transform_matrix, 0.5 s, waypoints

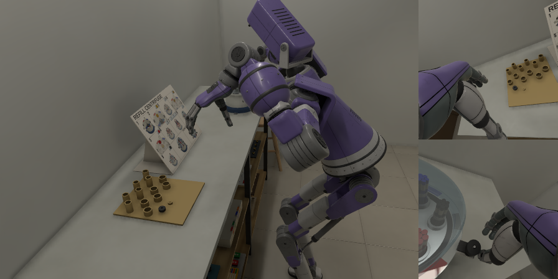R 400 -734 141, 0 0 -100, 78 -63 -1, 28, tips 15 24 125, 24 68 125, 6 68 125, -10 40 66. L 330 400 341, 0 0 -100, -92 -39 0, 96, tips 15 12 123, 21 -106 124, 4 -106 125, -13 -107 122. Base. Camera 62 1223 731, 28 -85 -45, -96 -28 -7
right matrix: 0.627 0.779 -0.004 0.400 0.779 -0.627 0.003 -0.734 -0.001 -0.005 -1.000 0.141; gripper: 0.028; thumb: 0.015 0.024 0.125; index: 0.024 0.068 0.125; middle: 0.006 0.068 0.125; ring: -0.010 0.040 0.066
left matrix: 0.390 -0.921 0.000 0.330 -0.921 -0.390 -0.001 0.400 0.001 0.000 -1.000 0.341; gripper: 0.096; thumb: 0.015 0.012 0.123; index: 0.021 -0.106 0.124; middle: 0.004 -0.106 0.125; ring: -0.013 -0.107 0.122
base: 0.000 0.000 0.000

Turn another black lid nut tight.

right matrix: 0.628 0.778 -0.004 0.391 0.778 -0.628 0.002 -0.689 -0.001 -0.004 -1.000 0.140; gripper: 0.026; thumb: 0.015 0.028 0.124; middle: 0.006 0.067 0.124
left matrix: 0.389 -0.921 -0.001 0.330 -0.921 -0.389 -0.001 0.400 0.001 0.001 -1.000 0.340
base: 0.000 0.000 0.001
